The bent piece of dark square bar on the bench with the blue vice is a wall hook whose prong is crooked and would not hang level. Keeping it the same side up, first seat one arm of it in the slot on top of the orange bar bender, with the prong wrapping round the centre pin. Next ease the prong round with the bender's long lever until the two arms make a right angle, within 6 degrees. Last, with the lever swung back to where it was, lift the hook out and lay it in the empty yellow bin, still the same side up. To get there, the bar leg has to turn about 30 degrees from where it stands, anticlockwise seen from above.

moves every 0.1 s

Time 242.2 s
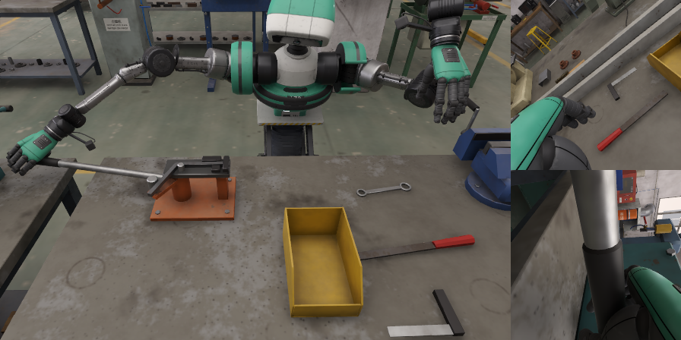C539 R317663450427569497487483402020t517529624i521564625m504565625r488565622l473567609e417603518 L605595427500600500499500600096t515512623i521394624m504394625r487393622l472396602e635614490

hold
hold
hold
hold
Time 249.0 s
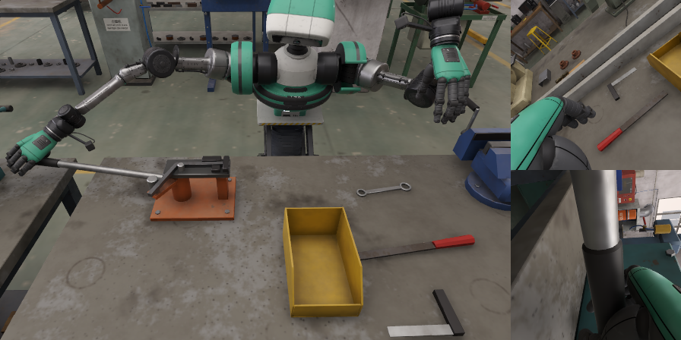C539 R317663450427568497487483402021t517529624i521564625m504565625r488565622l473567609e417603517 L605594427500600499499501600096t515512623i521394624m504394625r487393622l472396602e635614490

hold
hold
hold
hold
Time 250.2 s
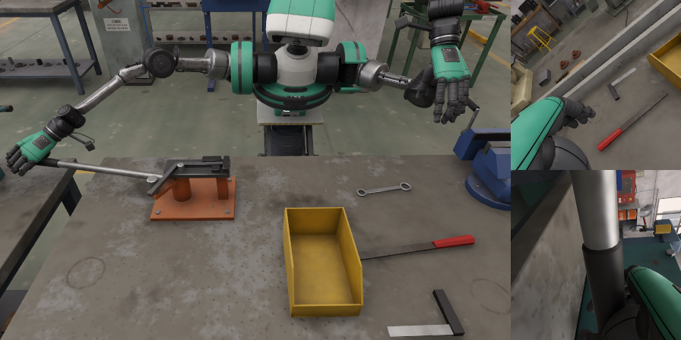C539 R317663449427569497487483402021t517529624i521564625m504565625r488565622l473567609e417603517 L605594427500600499499501600096t515512623i521394624m504394625r487393622l472396602e635614490

hold
hold
hold
hold
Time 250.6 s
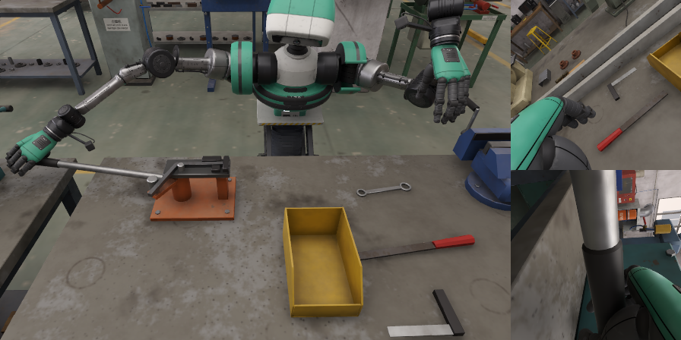C539 R317663449427569497487483402020t517529624i521564625m504565625r488565622l473567609e417603517 L605594427500600499499500600096t515512623i521394624m504394625r487393622l472396602e635614490

hold
hold
hold
hold
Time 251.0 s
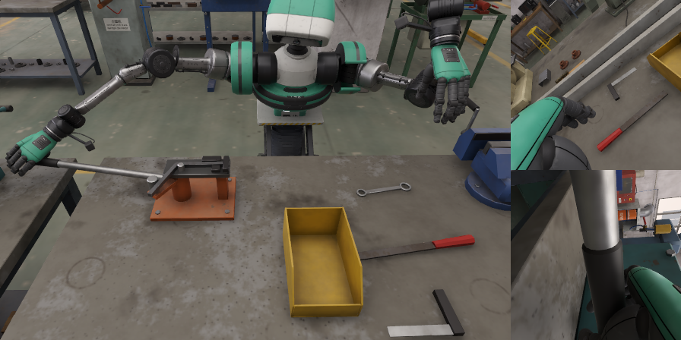C539 R317663449427569497487483402020t517529624i521564625m504565625r488565622l473567609e417603517 L605594426500600500499500600096t515512623i521394624m504394625r487393622l472396602e635614490

hold
hold
hold
hold
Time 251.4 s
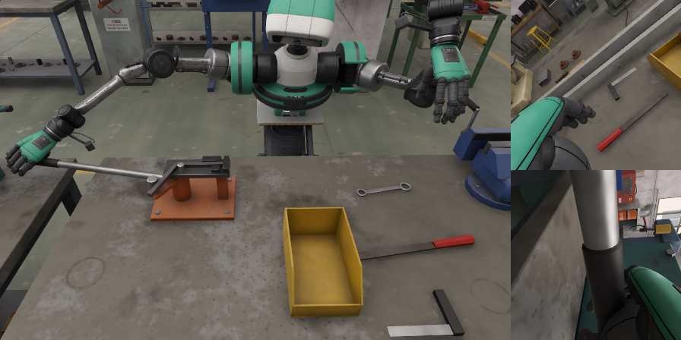C539 R317663449427569497487483402020t517529624i521564625m504565625r488565622l473567609e417603517 L605594426500600500499500600096t515512623i521394624m504394625r487393622l472396602e635614490

hold
R503500487
hold
hold
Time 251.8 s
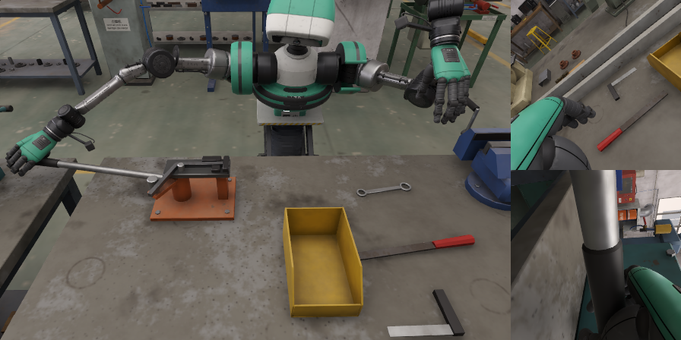C539 R317663449427569497487483402020t517529624i521564625m504565625r488565622l473567609e417603517 L605594426500600500499500600096t515512623i521394624m504394625r487393622l472396602e635614490

hold
R503500488
hold
hold
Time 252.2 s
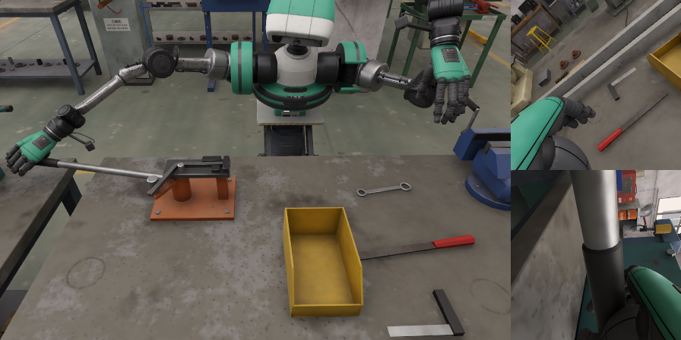C539 R317663449427569497487483402020t517529624i521564625m504565625r488565622l473567609e417603517 L605595426500600500499500600096t515512623i521394624m504394625r487393622l472396602e635614490

hold
R503500487502502500500t498523494
hold
hold
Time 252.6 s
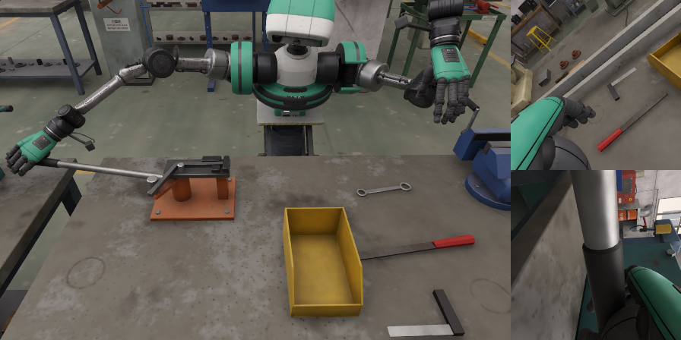C539 R317663449427569497488483402020t517530624i521564625m504565625r488565622l473567609e417603517 L605595426500600500499500600096t515512623i521394624m504394625r487393622l472396602e635614490

hold
hold
hold
hold
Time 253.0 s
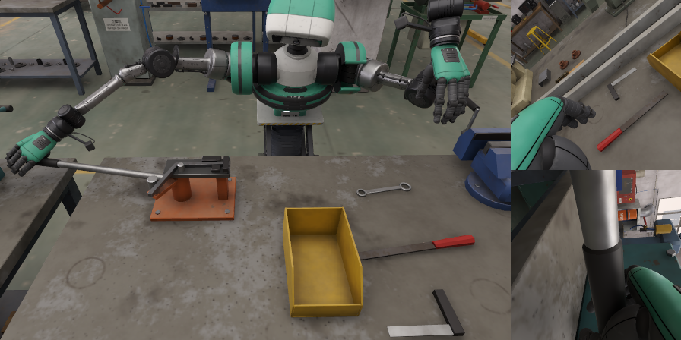C539 R317663449428569497487483402020t516530624i521564625m504565625r488565622l473567609e417603517 L605595426500600500499500600096t515512623i521394624m504394625r487393622l472396602e635614490

Rt498522494
hold
hold
hold
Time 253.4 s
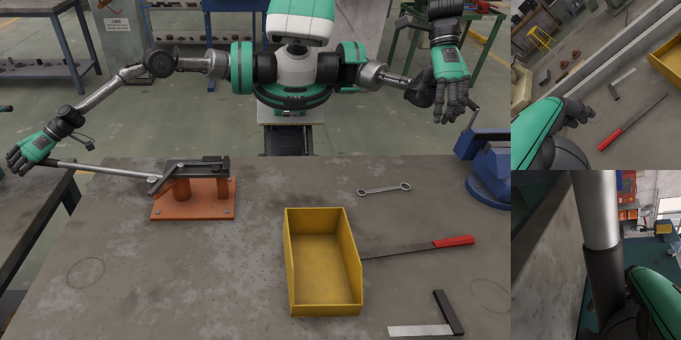C539 R317663449428569497487483402020t516530624i521564625m504565625r488565622l473567609e418603517 L605595426500600500499500600096t515512623i521394624m504394625r487393622l472396602e635614490

hold
hold
hold
hold
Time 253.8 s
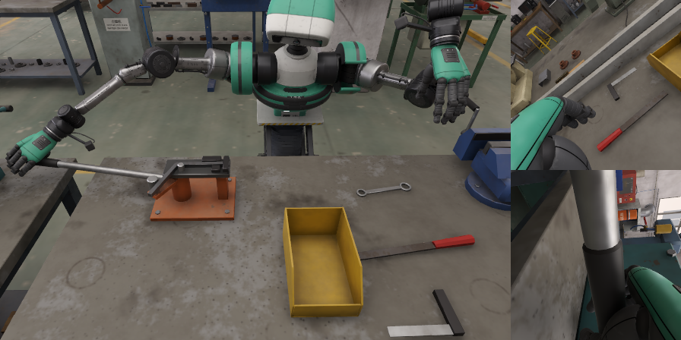C539 R317663449428569497487483402020t516530624i521564625m504565625r488565622l473567609e418603517 L605595426500600500499500600096t515512623i521394624m504394625r487393622l472396602e635614490

Rt498521494
hold
hold
R502499487
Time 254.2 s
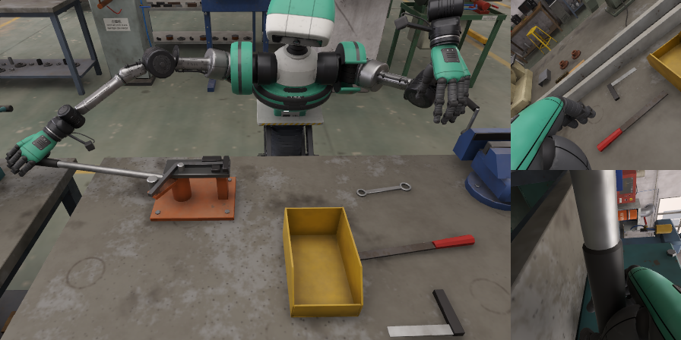C539 R317663449428569497487483402019t516530624i521564625m504565625r488565622l473567609e418603517 L605595426500600500499500600096t515512623i521394624m504394625r487393622l472396602e635614490

hold
hold
hold
hold
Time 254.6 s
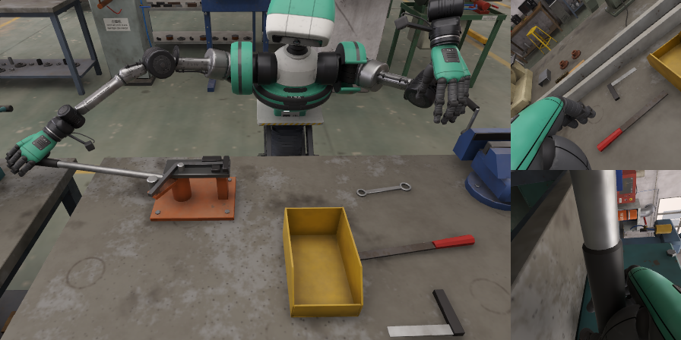C539 R317663449428569497487483402020t516530624i521564625m504565625r488565622l473567609e418603517 L605595426500600500499500600096t515512623i521394624m504394625r487393622l472396602e635614490

hold
R503500487t498520495
hold
hold
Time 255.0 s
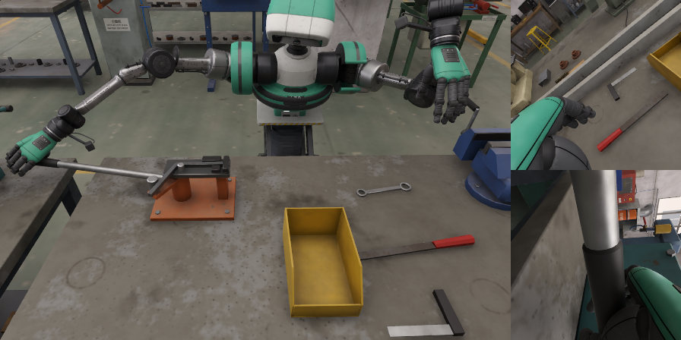C539 R317663449428569497487482402020t516529624i521564625m504565625r488565622l473567609e417603517 L605594426500600500499500600096t515512623i521394624m504394625r487393622l472396602e635614490

hold
R502500487
hold
hold
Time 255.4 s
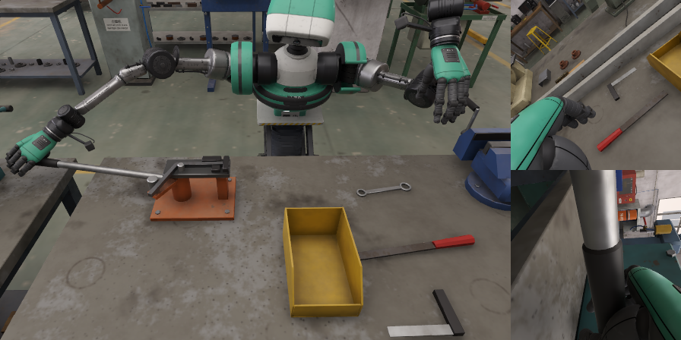C539 R317663449427569497488483402020t516529624i521564625m504565625r488565622l473567609e418603516 L605595426500600500499500600096t515512623i521394624m504394625r487393622l472396602e635614490

hold
hold
R503500487
hold
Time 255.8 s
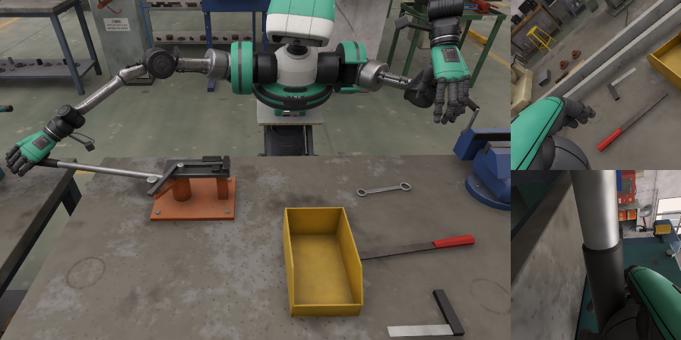C539 R317663449427569497488482402020t516529624i521564625m504565625r488565622l473567609e417603517 L605595426500600500499500600096t515512623i521394624m504394625r487393622l472396602e635614490

hold
hold
hold
hold
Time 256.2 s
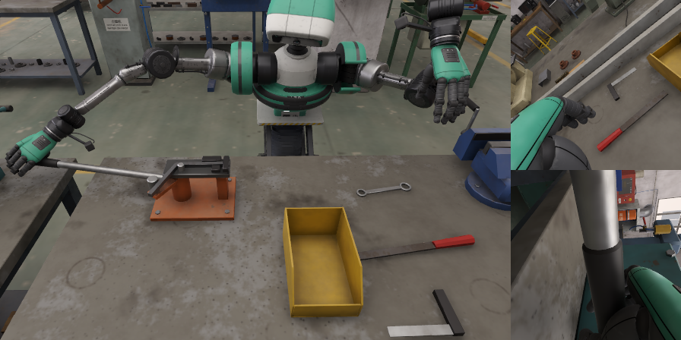C539 R317663449427569497488482402020t516529624i521564625m504565625r488565622l473567609e417603517 L605595426500600500499500600096t515512623i521394624m504394625r487393622l472396602e635614490

hold
hold
hold
hold
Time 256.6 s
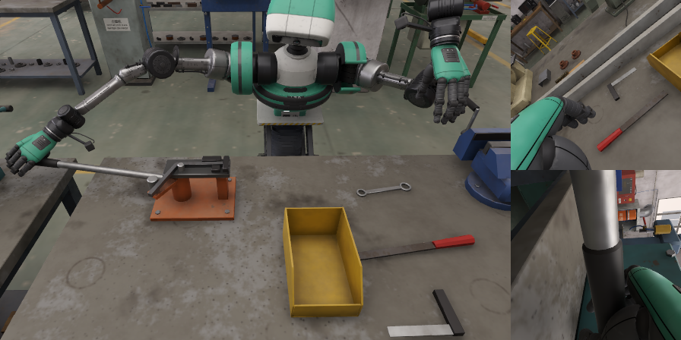C539 R317663449427569497488482402020t516529624i521564625m504565625r488565622l473567609e417603517 L605595426500600500499500600096t515512623i521394624m504394625r487393622l472396602e635614490

R502500487
hold
hold
R503500487
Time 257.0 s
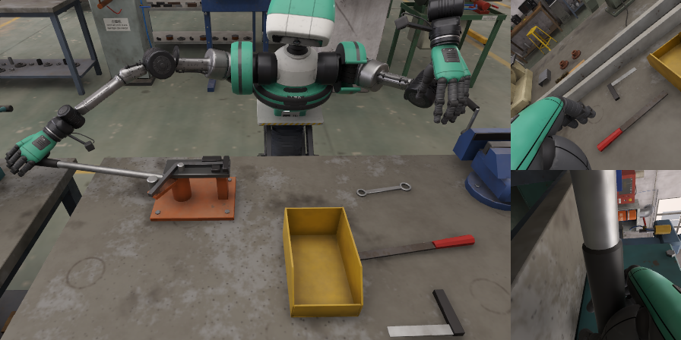C539 R316663449427569497488482402020t517529624i521564625m504565625r488565622l473567609e418604516 L605595426500600500499500600096t515512623i521394624m504394625r487393622l472396602e635614490

hold
hold
hold
hold
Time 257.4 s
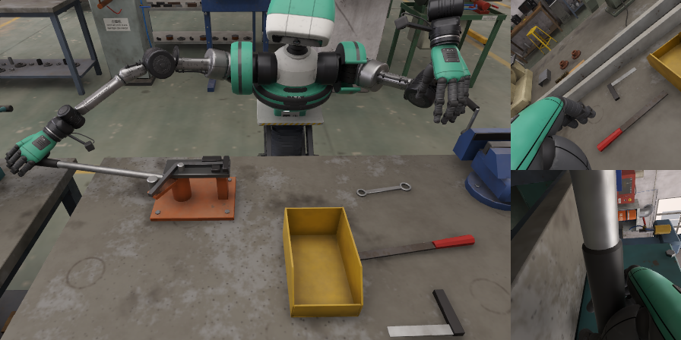C539 R316663449427569497488482402020t517529624i521564625m504565625r488565622l473567609e417603517 L605595426500600500499500600096t515512623i521394624m504394625r487393622l472396602e635614490

hold
hold
hold
hold
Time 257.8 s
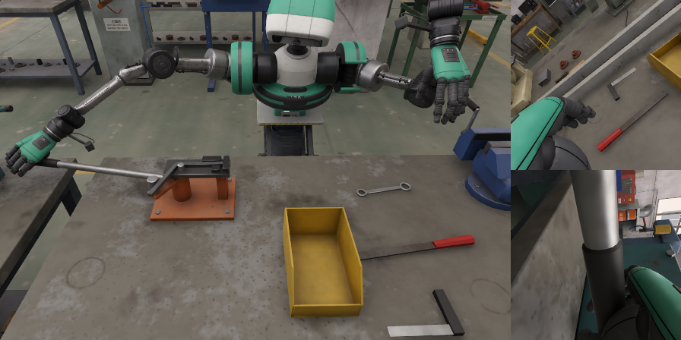C539 R316663449427569497488482402020t517529624i521564625m504565625r488565622l473567609e417603517 L605595426500600500499500600096t515512623i521394624m504394625r487393622l472396602e635614490

R503500487
hold
hold
hold
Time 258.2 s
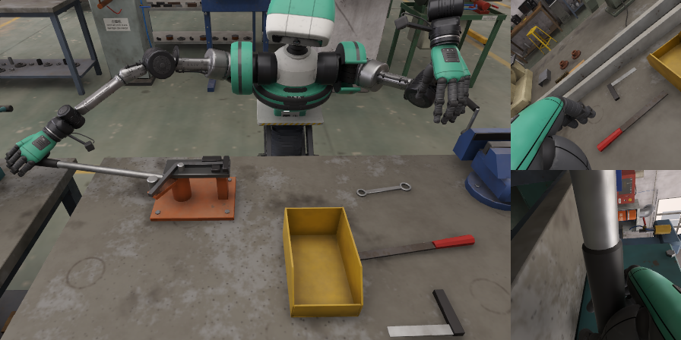C539 R316663449427569497488482402020t517529624i521564625m504565625r488565622l473567609e418603517 L605595426500600500499500600096t515512623i521394624m504394625r487393622l472396602e635614490

hold
hold
hold
hold
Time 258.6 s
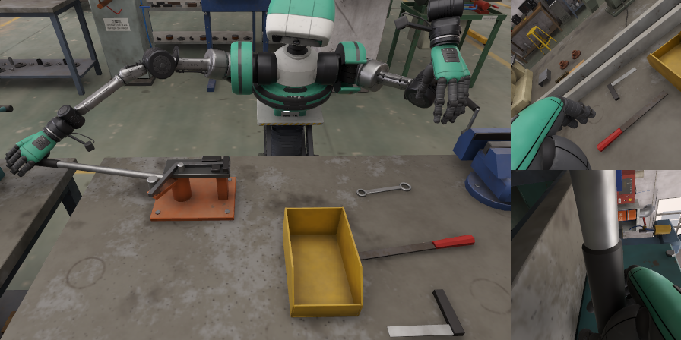C539 R316663449427569497488482402020t517529624i521564625m504565625r488565622l473567609e418603516 L605595426500600500499500600096t515512623i521394624m504394625r487393622l472396602e635614490

hold
R503500486t498521494
hold
hold
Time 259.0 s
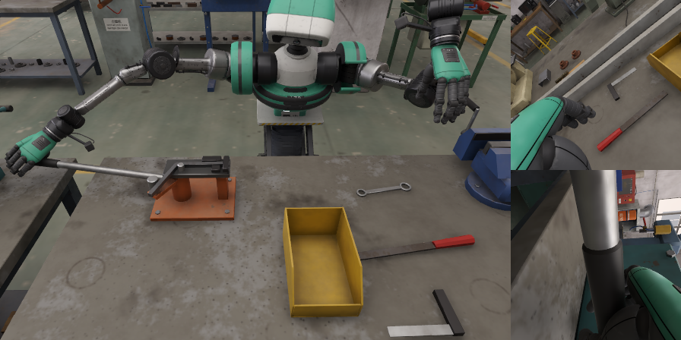C539 R316663449427569497488482402020t517529624i521564625m504565625r488565622l473567609e418604516 L605594426500600500499500600096t515512623i521394624m504394625r487393622l472396602e635614490

hold
hold
R502500487
hold
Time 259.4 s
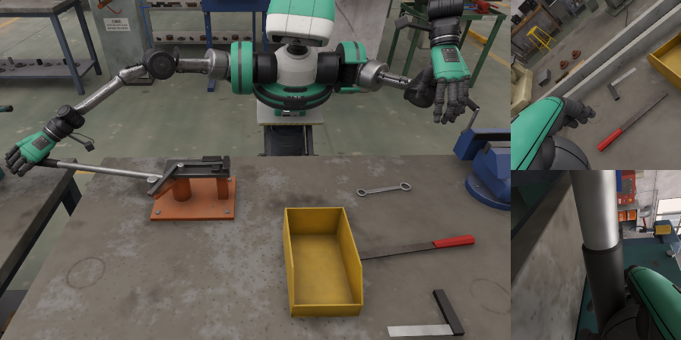C539 R316663449427569497488482402020t517529624i521564625m504565625r488565622l473567609e418604516 L605595426500600500499500600096t515512623i521394624m504394625r487393622l472396602e635614490

hold
hold
R503500487
hold
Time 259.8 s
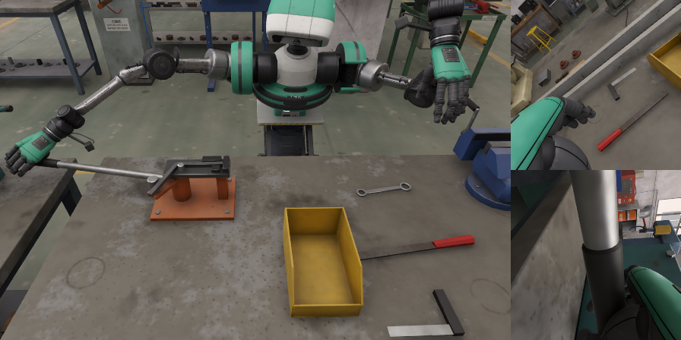C539 R316663449427569497488482402021t517529624i521564625m504565625r488565622l473567609e418604516 L605595426500600500499500600096t515512623i521394624m504394625r487393622l472396602e635614490

Rt498522494
Rt498522495
hold
hold
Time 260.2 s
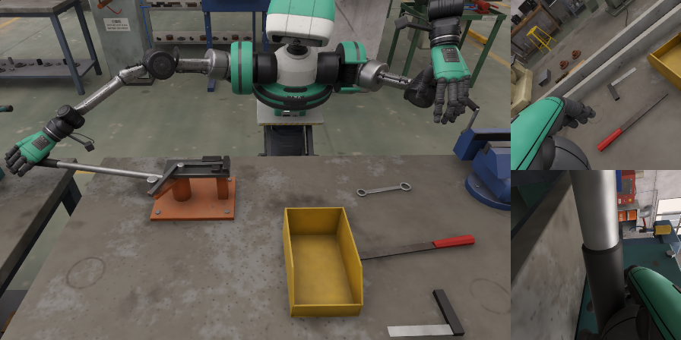C539 R316663449427569497488482402021t517528624i521564625m504565625r488565622l473567609e418604516 L605595426500600500499500600096t515512623i521394624m504394625r487393622l472396602e635614490

Rt498523494
hold
hold
hold
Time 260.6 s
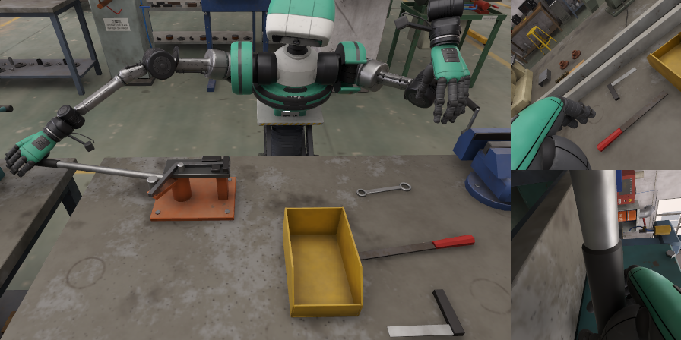C539 R316663449427569497488482402021t517528624i521564625m504565625r488565622l473567609e418604516 L605595426500600500499500600096t515512623i521394624m504394625r487393622l472396602e635614490

Rt498523494
hold
hold
hold
